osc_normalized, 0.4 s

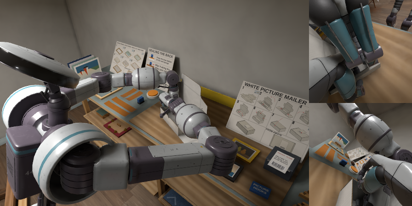R 755 163 104, 34 44 -83, 27 80 54, 0, tips 22 54 151, 30 65 146, 7 46 88. L 818 164 20, 13 40 -91, 28 86 42, 3, tips 23 -39 133, 28 -70 132, 8 -55 82. Base. Camera -41 -705 938, 52 64 -57, 73 -68 -9

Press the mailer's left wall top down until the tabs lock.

[0.008, 0.077, -0.012, 0.000, 0.000, 0.000, 1.00, 0.000, 0.000, 0.000, 0.000, 0.000, 0.000, 0.000, 0.000, 0.000, 0.000, 0.000, 0.000, 0.000, 0.000, 0.000, 0.98, 0.000, 0.000, 0.000, 0.000, 0.000, 0.000, 0.000, 0.000, 0.000, 0.000, 0.000, 0.000]
